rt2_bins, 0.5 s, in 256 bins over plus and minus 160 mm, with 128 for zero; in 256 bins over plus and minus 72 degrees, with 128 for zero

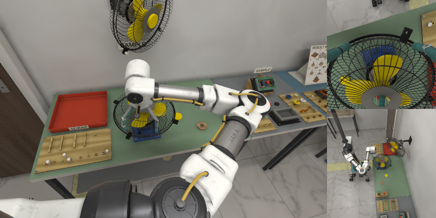R 466 -137 988, 13 -2 -99, 60 80 7, 147, tips 0 -78 200, 67 39 201, -71 42 201. Base. Camera -39 -154 1601, 69 -10 -72, -9 -99 6

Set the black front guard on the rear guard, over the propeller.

0 128 127 141 128 128 128 33 129 126 128 133 129 127 121 132 126 128 128 128
